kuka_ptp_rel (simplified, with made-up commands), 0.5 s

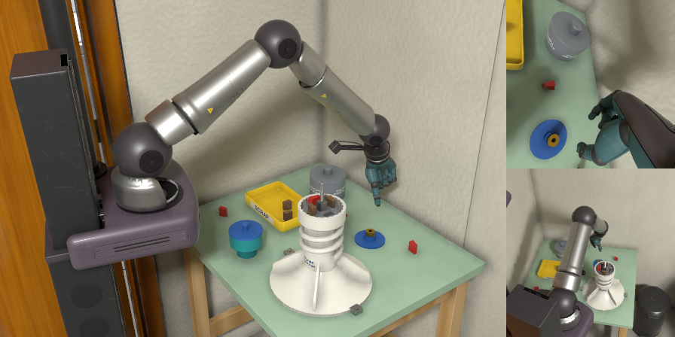R joints -10 62 -3 73 36 28 -86, 661 117 751, 3 -29 -96, 48 85 -24, 27, tips 15 18 124, 15 75 126, 7 44 74, -10 40 66, -21 39 60. Torso joints 647. Base. Camera -4 -1044 1577, 24 84 -48, 96 -29 -4

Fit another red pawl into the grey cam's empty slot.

PTP_REL {A1 17.29, A2 17.40, A3 11.09, A4 -24.71, A5 -4.42, A6 26.76, A7 -34.67}
GRIP(26.2)
